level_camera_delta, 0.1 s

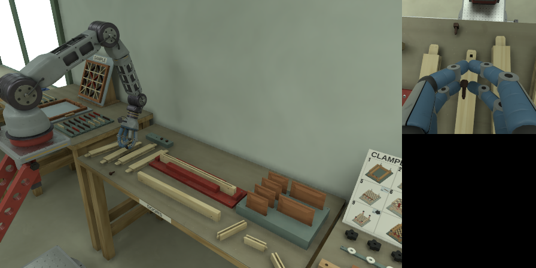R -397 778 1387, -26 86 -45, -84 4 54, 0, tips 18 -6 146, 18 6 146, -18 4 146, -18 -21 147. Base. Camera 872, 0 45 89, 100 -1 0

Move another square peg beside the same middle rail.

R507499446499499501500t500503499i500495498m500495498r500505498
